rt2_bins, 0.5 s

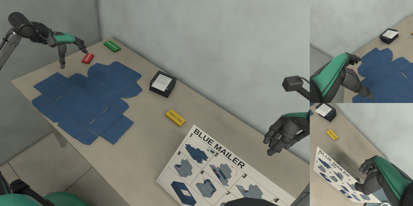R 505 -548 365, -41 8 -91, 91 -4 -42, 36, tips 15 21 124, 21 73 125, 4 72 125, -12 73 121, -27 75 109. L 561 208 268, 12 -5 -99, -98 12 -13, 96, tips 15 12 123, 21 -106 124, 4 -106 125, -13 -107 122, -28 -104 102. Base. Camera 132 -331 775, 61 21 -76, 47 -88 13

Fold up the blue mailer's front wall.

0 127 127 128 128 129 128 159 128 128 128 128 128 128 128 128 128 128 128 128 128 128 128 129 128 128 128 128 128 0 128 128 128 128 128 128 128 128 128 128 128 128 128 128 128 132 160 125
